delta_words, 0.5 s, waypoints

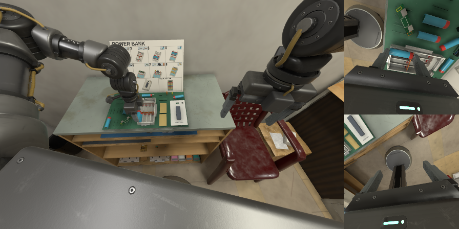R 203 259 177, 0 100 0, 98 0 -21, 110. L -181 485 349, 0 100 0, -4 0 100, 64. Base. Camera 1430, 0 81 58, 100 0 0

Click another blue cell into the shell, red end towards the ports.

R left 1 L right 26 down 2 away 4 tipaway 0 close 9 B500500500
